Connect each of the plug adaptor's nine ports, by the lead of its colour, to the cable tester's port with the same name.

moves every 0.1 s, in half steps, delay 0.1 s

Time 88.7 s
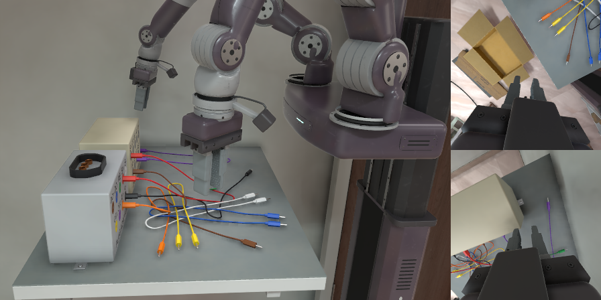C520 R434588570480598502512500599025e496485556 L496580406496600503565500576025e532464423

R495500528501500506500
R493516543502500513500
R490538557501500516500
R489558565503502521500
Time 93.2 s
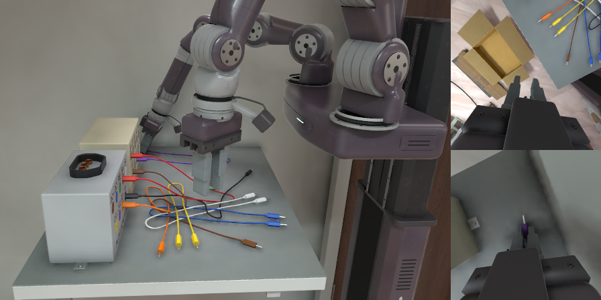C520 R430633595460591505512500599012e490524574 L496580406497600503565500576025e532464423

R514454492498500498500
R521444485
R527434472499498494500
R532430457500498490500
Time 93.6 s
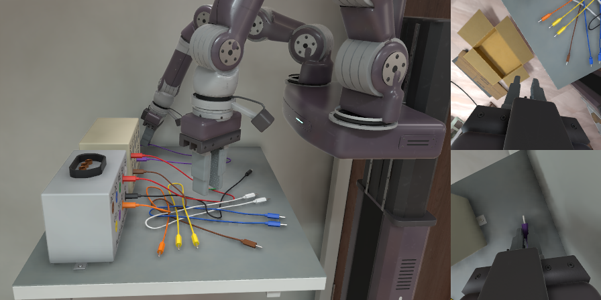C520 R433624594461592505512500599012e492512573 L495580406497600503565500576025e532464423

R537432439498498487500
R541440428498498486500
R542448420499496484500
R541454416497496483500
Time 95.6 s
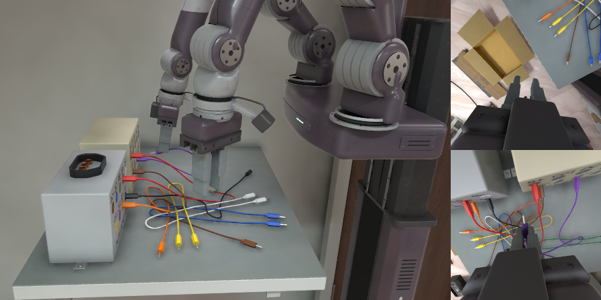C520 R463600499483599500493499600012e503481511 L496580405497600503565500576025e532464423

R511516402496496513500
R509518402495496515500e517528436
R504522403497498518500e517536434
R496528406497498518500
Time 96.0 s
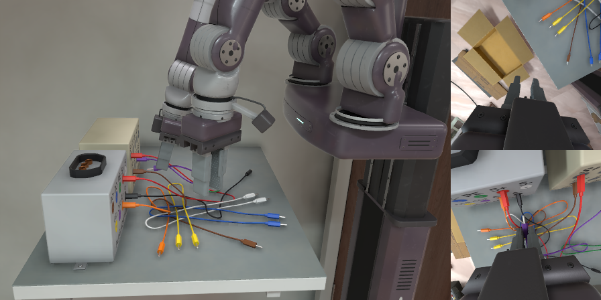C520 R465603481475597498491500600012e506485501 L496580405497600503565500576025e532464423

R489534413497498518500
R483536424497500516500
R476536441496500513500
R474536461496500510500
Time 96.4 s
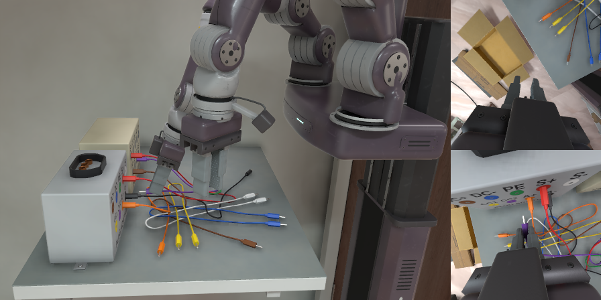C520 R462611461463593497490499600012e509499487 L496580405496600503565500576025e532464423

R475528479
R481518491
R490508498
hold
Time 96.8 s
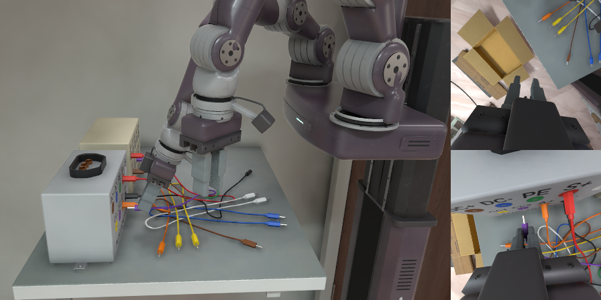C520 R457617456460592496490500600012e507506485 L495580405497600504565500576025e532464423

R502498502
hold
hold
hold
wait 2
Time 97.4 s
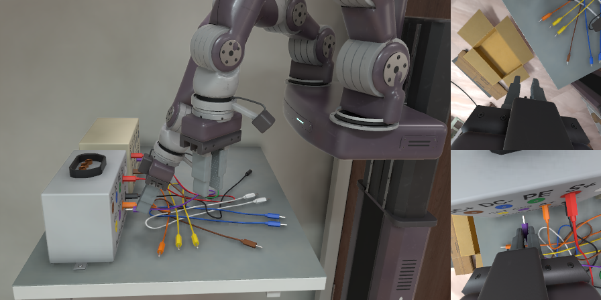C520 R457617456460591496490500600012e507506485 L495580405497600504565500576025e532464423

R503498505
hold
R501498504
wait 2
R498510502
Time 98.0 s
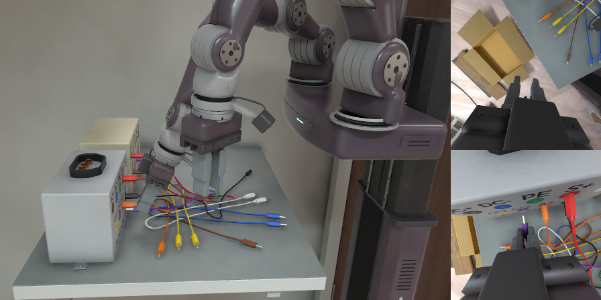C520 R457617457460591496490500600012e507506485 L496580405497600504565500576025e532464423

R493520503500500502500
R491518503
R490508500
R494502501
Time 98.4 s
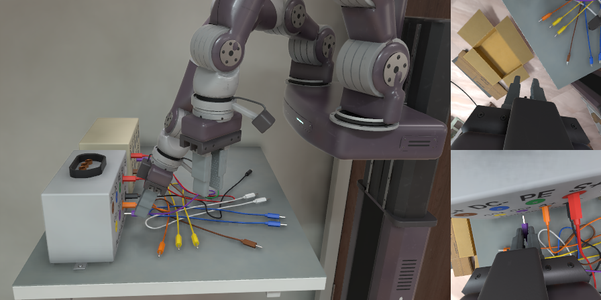C520 R455621457459591496490500600012e506510485 L495580405497600504565500576025e532464423

R496498501
R496498501
R493498503
R494498501
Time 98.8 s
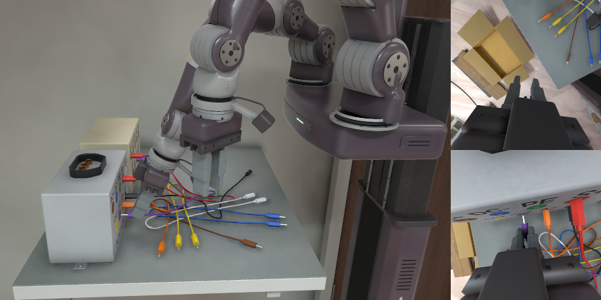C520 R454621457459591496490500600012e505510485 L496580405497600504565500576025e532464423

R494498501
R491498503
R489498502
hold
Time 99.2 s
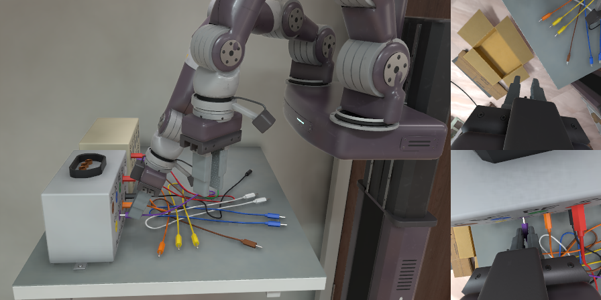C520 R452621456459591496490500599012e504511486 L496580405496600504565500576025e532464423

hold
hold
R493498503
R489496502
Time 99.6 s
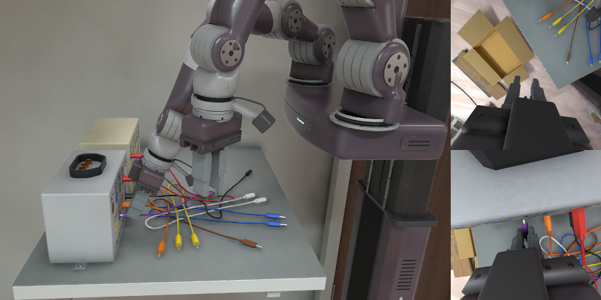C520 R451621456459591496490500599012e504511486 L496580405497600504565500576025e532464423

R486496502500502502500
R484494501
R480494501501500504500
R478494500
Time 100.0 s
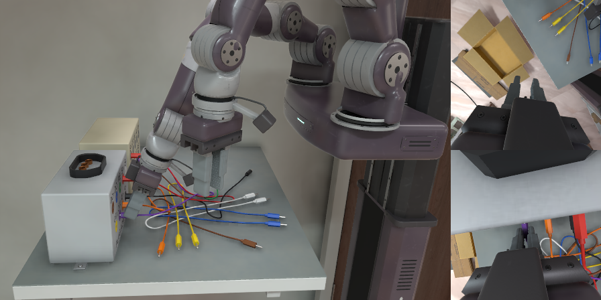C520 R449621456460591496490500599012e503512486 L496580405496600504565500576025e532464423

R476492500499502506500
R472492499
hold
R472492499
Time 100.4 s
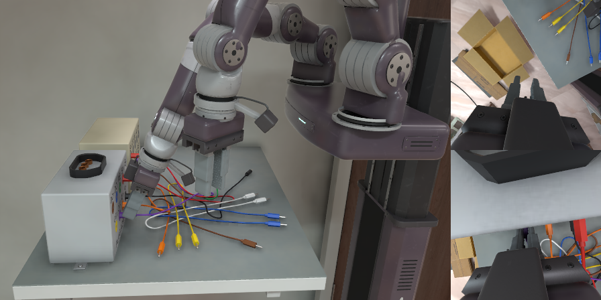C520 R449621456460592496490500599012e502513486 L497580405496600504565500576025e532464423

hold
hold
R466492496
R462492495498502510500
hold
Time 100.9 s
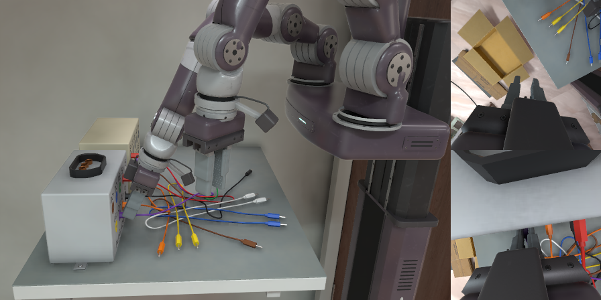C520 R449621456460592496490500600012e502513486 L497579405496600504565500576025e532464423

hold
hold
R480496499499500506500
R498498502500500502510
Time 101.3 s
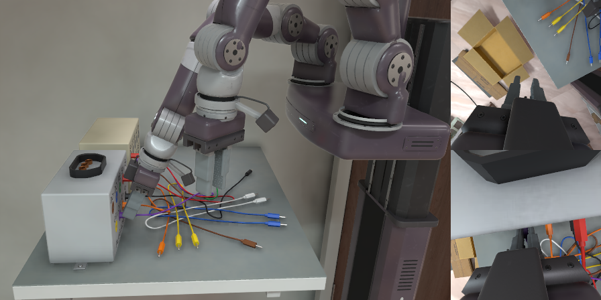C520 R449621456460592496490500600012e502513486 L496580405496600504565500576025e532464423

R502498502500500500508
hold
R504496499
R508494499
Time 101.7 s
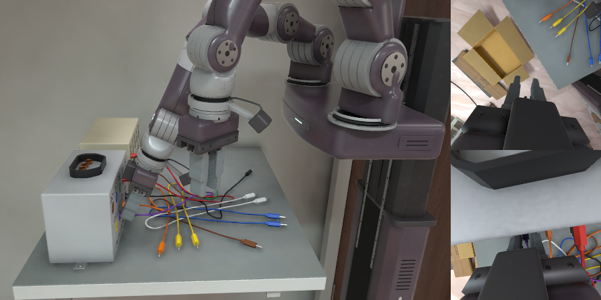C520 R449621456460592496490500600020e503512486 L495580406497600504565499576025e532464423

R516492503
R525490508
R540484517
R554478528
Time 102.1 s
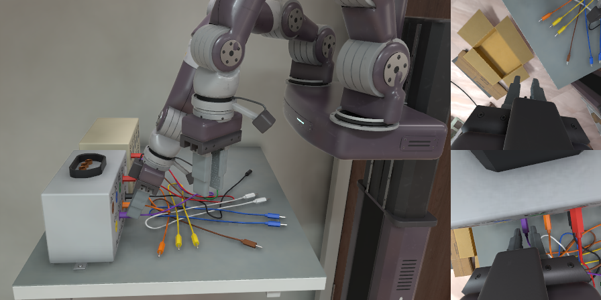C520 R454619457460592496490500600020e505508486 L495580405497600504565499576025e532464423

R567470546500502500500
R574468566500506500500e534446524
R573470584500514500500
R569472595500524498505
